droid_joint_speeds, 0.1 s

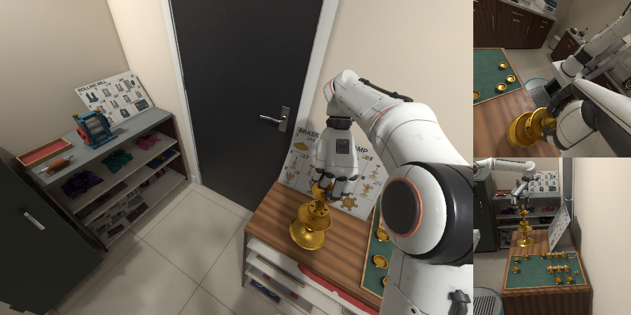R joints -23 26 75 -53 137 124, 537 180 1087, 12 7 -99, -88 -45 -14, 36, tips 21 37 177, 33 95 178, 9 95 178, -14 58 92, -31 56 82. Torso joints 517. Base. Camera 13 202 1591, 63 40 -67, 53 -85 0

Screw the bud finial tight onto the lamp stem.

[-0.27, -0.29, 0.43, -0.26, -0.69, -0.96, 0.73, 0.000, 0.000, 0.000, 0.000, 0.000, 0.000, 0.000, 0.000, 0.000, 0.001, -0.008, 0.016, 0.000, 0.000, 0.000, 0.000, 0.000, 0.000, 0.00]
